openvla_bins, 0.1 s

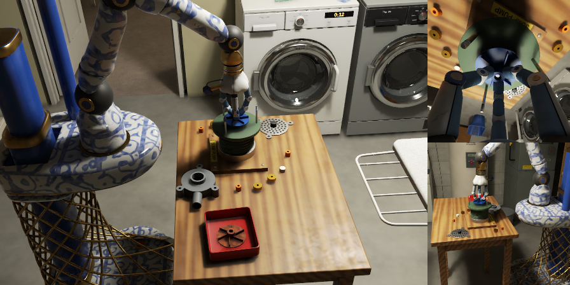R 70 -92 1473, 9 79 61, 4 -61 79, 14, tips 0 -16 145, 12 7 145, -13 7 146. Base. Camera 1784, -4 -79 -61

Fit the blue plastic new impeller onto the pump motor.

128 129 130 128 128 128 41 128 128 128 128 128 128 128 128 128 128 128 128
